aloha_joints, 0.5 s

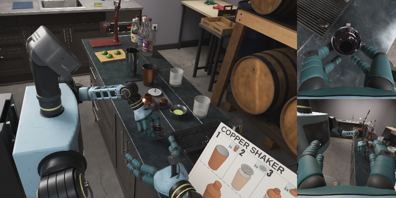R joints 12 43 21 124 -38 90 -136, 305 -184 308, -19 98 -7, 98 20 10, 112, tips 19 -66 131, 19 66 131, -19 66 131, -19 -66 131. L joints 2 53 -6 130 -114 71 -102, 444 189 41, 42 -49 -77, -76 -65 0, 38, tips 19 27 131, 19 -27 131, -19 -19 129, -19 19 129. Torso joints 718. Base. Camera 131 -642 812, 26 79 -55, 96 -28 6
[0.031, 0.918, -0.110, 2.271, -1.988, 1.240, -1.784, 0.34, 0.019, 0.027, 0.131, 0.019, -0.027, 0.131, -0.019, -0.019, 0.129, -0.019, 0.019, 0.129, 0.212, 0.754, 0.362, 2.165, -0.663, 1.576, -2.379, 1.00, 0.019, -0.066, 0.131, 0.019, 0.066, 0.131, -0.019, 0.066, 0.131, -0.019, -0.066, 0.131, 0.718, 0.000, 0.000, 0.000]

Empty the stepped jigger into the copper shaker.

[0.032, 0.918, -0.110, 2.271, -1.988, 1.241, -1.784, 0.20, 0.019, 0.012, 0.128, 0.019, -0.006, 0.125, -0.019, -0.007, 0.126, -0.019, 0.007, 0.126, 0.213, 0.755, 0.362, 2.165, -0.663, 1.576, -2.379, 1.00, 0.019, -0.066, 0.131, 0.019, 0.066, 0.131, -0.019, 0.066, 0.131, -0.019, -0.066, 0.131, 0.718, 0.000, 0.000, 0.000]
